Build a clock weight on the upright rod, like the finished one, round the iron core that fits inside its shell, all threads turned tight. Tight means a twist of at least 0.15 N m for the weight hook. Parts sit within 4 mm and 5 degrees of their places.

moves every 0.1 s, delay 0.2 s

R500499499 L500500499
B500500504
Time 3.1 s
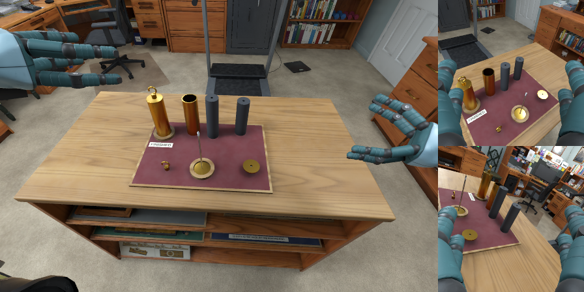C548 R582572330420507560552458574111t519434631i519566631m481566631r481434631e628558221 L448535331562529572577493436112t519566631i519434631m481434631r481566631e383582261

B501500515
B503499530
B505499544
R499500500 B506499556
B507499564
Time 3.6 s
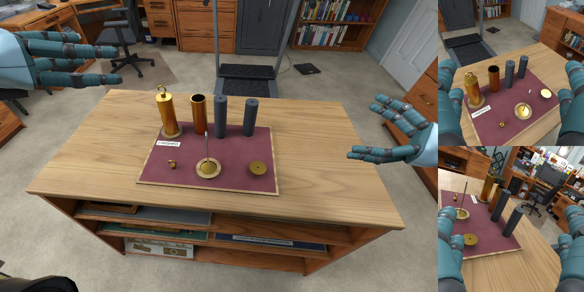C548 R582572330420507560552458574111t519434631i519566631m481566631r481434631e628558219 L449535331562529572577493436112t519566631i519434631m481434631r481566631e384581263

B507498570
B507498573
L499499498 B507498573
L499499498 B507499568
B506499561
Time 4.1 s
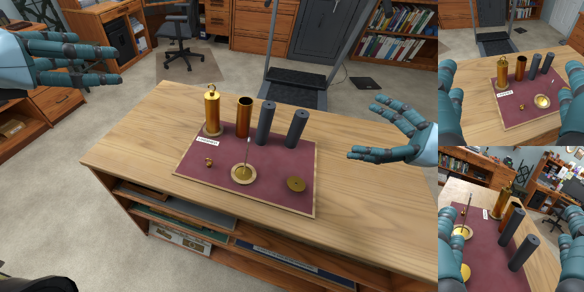C548 R582572330420507560552458575111t519434631i519566631m481566631r481434631e628558217 L449535331562529572577493436112t519566631i519434631m481434631r481566631e384581264

B505499550
B504499538
B503500524
hold
hold
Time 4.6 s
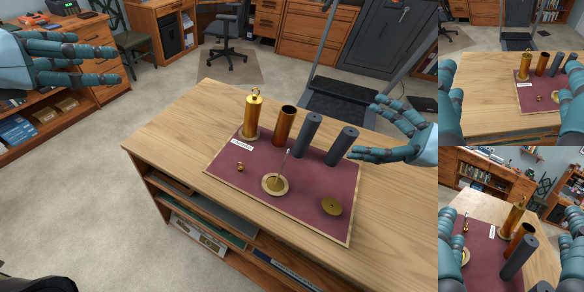C548 R582572330420507560552458575111t519434631i519566631m481566631r481434631e628558219 L448535331563529572577493436112t519566631i519434631m481434631r481566631e384582262

hold
hold
hold
hold
R504495508501505501500t500507500i500493500m500493500r500507500
R509489517503510503500t500512500i500488500m500488500r500512500
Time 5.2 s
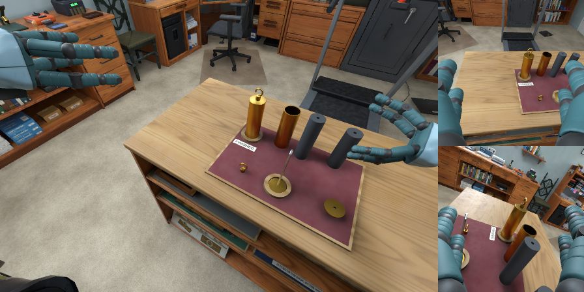C548 R582572330420507560552458574111t519434631i519566631m481566631r481434631e628558221 L448535331562529572577493436112t519566631i519434631m481434631r481566631e383582261

R514483528504517504500t500511500i500489500m500489500r500511500
R517479535505521505500t500511499i500489499m500489499r500511499
R521475541505525506500t500511500i500489500m500489500r500511500
R525472545505528507500t500511500i500489500m500489500r500511500
R530471546503530508500t500512500i500488500m500488500r500512500
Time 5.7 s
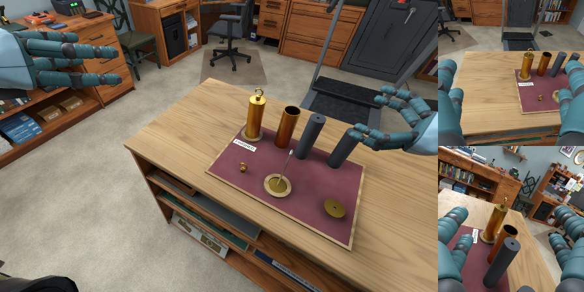C548 R586567339431501572565458563089t519448631i519553631m481553631r481447631e628559223 L448535331562529572577493436112t519566631i519434631m481434631r481566631e383581261

R533471545501531509500t500510500i500489500m500489500r500511500
R536474543498532509500t500508499i500487499m500487499r500513499
R538477540495532510500t500502500i500497500m500497500r500503500e498487529
R539483536491532510500t500511498i500484497m500484497r500516497e497482530
R537491532487530510500t500499500i500501500m500501500r500499500
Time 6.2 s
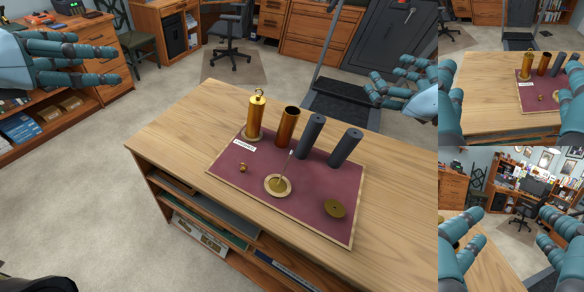C548 R600555359468493594590466528055t519465631i519536631m481536631r481464631e627563231 L448535331562529572577493436112t519566631i519434631m481434631r481566631e383581261

R534499526483528510500
R530505522480526511500
R524512516477523511500
R519518512475521512500
R512524506473518511500
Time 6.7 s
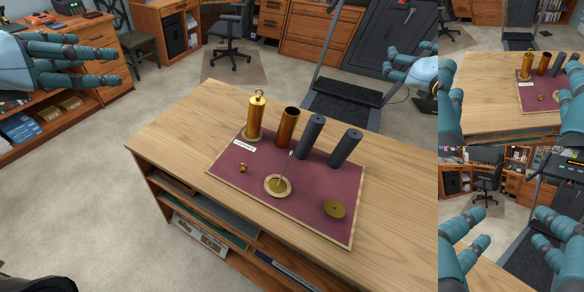C548 R617553374511510599598482491052t519465631i519534631m481534631r481467631e625556244 L448535331562529572577493436112t519566631i519434631m481434631r481566631e384582261

R506528501472515512500e484486531 Le499499500
R500532496470513512500
R494533492470510512500
R489534488470508512500
R484535485469506512500
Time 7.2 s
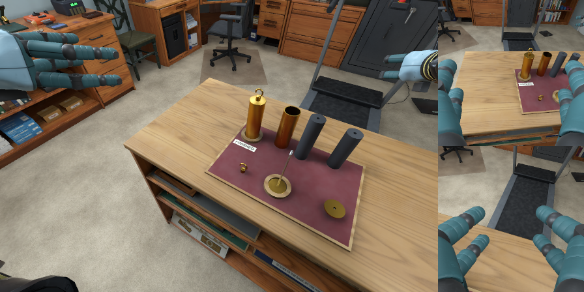C548 R623564377530551581595492470053t519465631i519535631m481535631r481465631e619550258 L448535331562529572577493436112t519566631i519434631m481434631r481566631e383582261

R479535481469504513500
R476534477469502513500
R473531474469500513500
R471529472470499513500
R472524472473499513500
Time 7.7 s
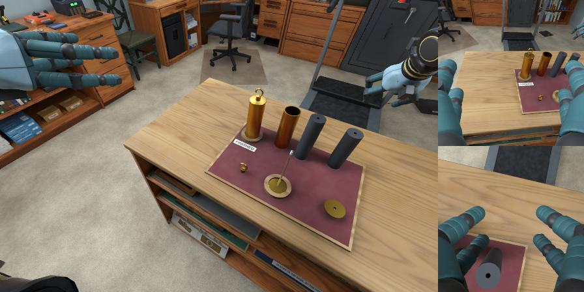C548 R616581369522586545594494465053t519465631i519535631m481535631r481465631e611549269 L448535331562529572577493436112t519566631i519434631m481434631r481566631e383582261

R475519474476499511500e480498516
R480514478481498509500e484496513
R485510483485498507500
R491506489491499505500
R496502494
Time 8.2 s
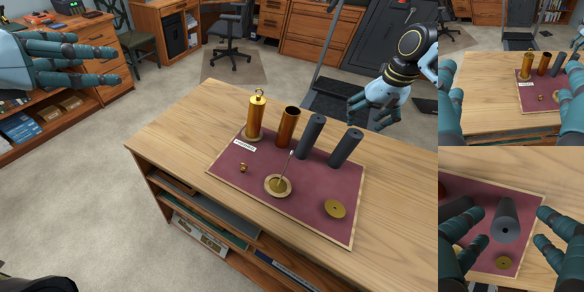C548 R604591357504600508595498469053t519465631i519535631m481535631r481465631e603548277 L448535331562529572577493436112t519566631i519434631m481434631r481566631e383582261

hold
hold
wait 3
R500500497
hold
hold
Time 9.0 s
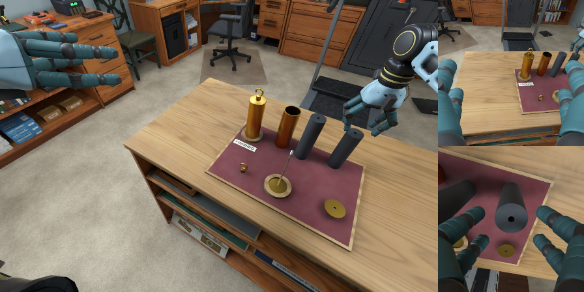C548 R601593355500600500595500470053t519465631i519535631m481535631r481465631e601548278 L448535331562529572577493436112t519566631i519434631m481434631r481566631e383582261

R501499498
hold
hold
R500507499t500505500i500495500m500495500r500505500
R499515499
R499523500499500500500t500505500i500495500m500495500r500505500
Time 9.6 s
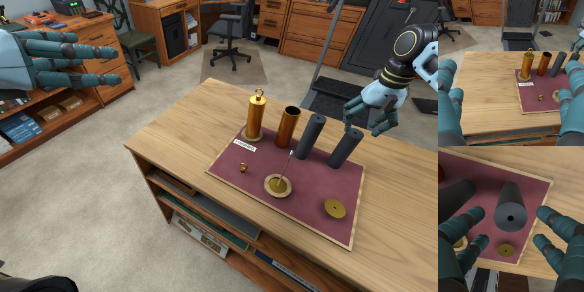C548 R601593354500600500595500470053t519465631i519535631m481535631r481465631e601548278 L448535331562529572577493436112t519566631i519434631m481434631r481566631e383582261

R500526500t500505500i500495500m500495500r500505500
R500526499t500505500i500495500m500495500r500505500
R500523499t500504500i500495500m500495500r500505500
R500518498t500504500i500495500m500495500r500505500
R500512498t500504500i500495500m500495500r500505500
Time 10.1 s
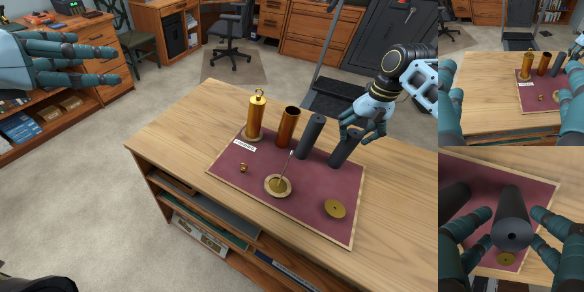C548 R601603355500600499595500470037t519473631i519527631m481527631r481473631e601552278 L448535331562529572577493436112t519566631i519434631m481434631r481566631e383582261

R500507498t500504500i500495500m500495500r500505500
Rt500504500i500495500m500495500r500505500
R500500499t500504500i500495500m500501500r500502500
Rt500504500i500501500m500501500r500499500
Rt500503499i500494498m500493498r500507498
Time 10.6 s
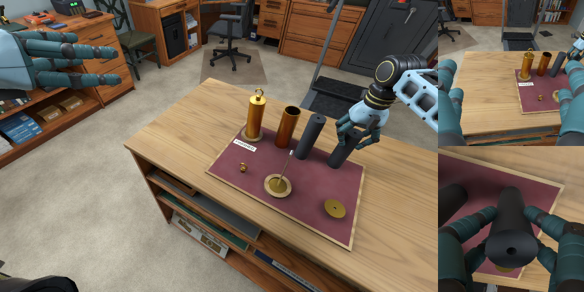C548 R601608355500600499595500470025t519479631i519521631m481522631r481479631e601555278 L448535331562529572577493436112t519566631i519434631m481434631r481566631e383582261

Rt500511496i500480492m500478492r500521492
Rt500516493i500472487m500471487r500528487
Ri500474488m500473488r500527488
hold
Ri500475488m500473488r500527488
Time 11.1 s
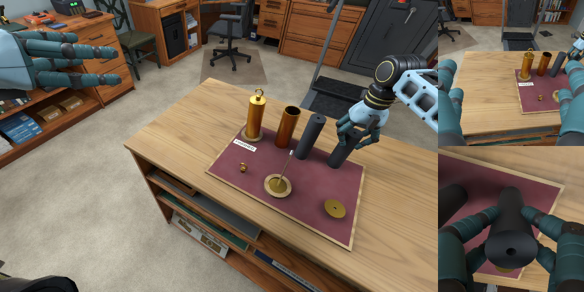C548 R601608355500600499595500470019t519483630i519518630m481519630r481481631e601555278 L448535331562529572577493436112t519566631i519434631m481434631r481566631e383582261

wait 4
R500498498
R500497498
hold
hold
R500492498t499518492i500470484m500469484r500532483
R500485498t499520491i500467482m500467482r500535481
R500474498
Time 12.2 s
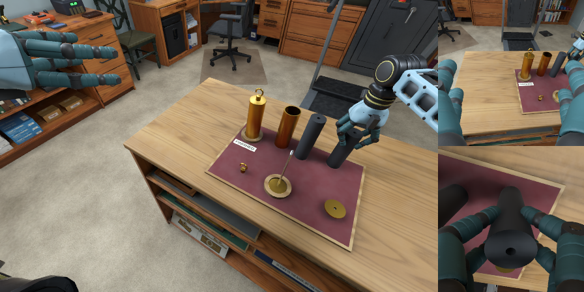C548 R601608354500600499595500470019t519483630i519518630m481518630r481481631e601555278 L448535331562529572577493436112t519566631i519434631m481434631r481566631e383582260

R497463497
R490454493501499500500
R481444490501498500500e500476500
R468445485500495500500
R458449480500493500500
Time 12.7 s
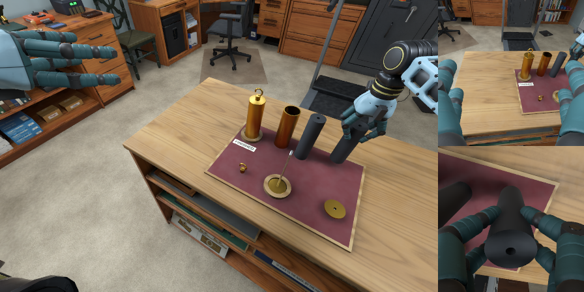C548 R600599354500600499595500470018t519483630i519517630m481518630r481481631e601551277 L448534330562529572577493436112t519566631i519434631m481434631r481566631e383582260

R451456477500492500500
R449458476500492500500
R448458476500492500500e494481502
R448459476499492500500e491476501
R448459476500492501500e489469501
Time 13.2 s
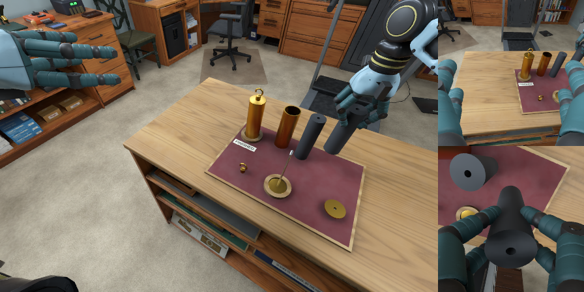C548 R583580347501600500598499479018t519483630i519517630m481518630r481481631e603544275 L448534331562529572577493436112t519566631i519434631m481434631r481566631e383582260

R448459476499492501500e486465499
R450459477500493501500e483463500
R452461478499493500500e480466500
R458467480500494500500e481474502
R464475483500495500500e484480500
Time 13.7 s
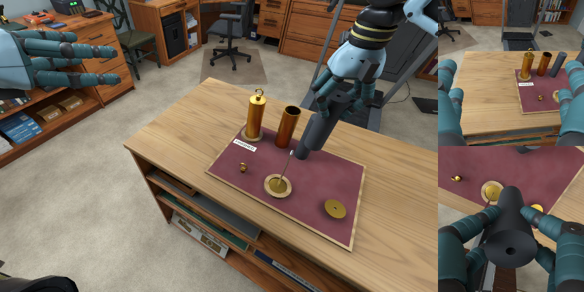C548 R561564337501600500600499491018t519483630i519517630m481518630r481481631e599531275 L448534331562529572577493436112t519566631i519434631m481434631r481566631e383581260

R477490488500496501500e490486499
R488502493e496493498
R497505497e500498498
R500501498
hold
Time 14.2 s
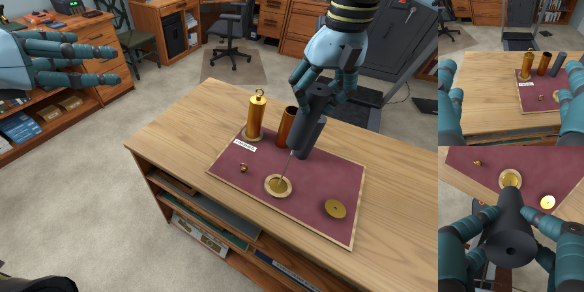C548 R547557331501600500600499499018t519483630i519517630m481518630r481481631e595523275 L448535331563529572577493436112t519566631i519434631m481434631r481566631e384581260

R500495497
hold
hold
R501497498
R501499498
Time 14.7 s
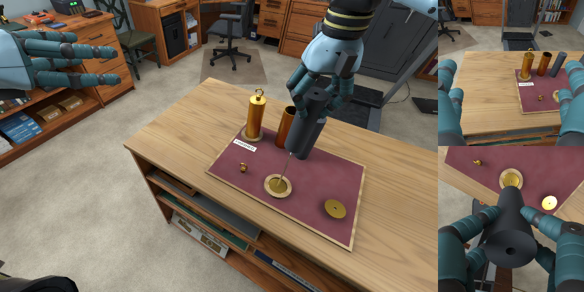C548 R547559331500600499600500499018t519483630i519517630m481518630r481481631e595523274 L448535331562529572577493436112t519566631i519434631m481434631r481566631e383581260

R501500497
R501500497499500500500
R500500496
R500500497
R500501497
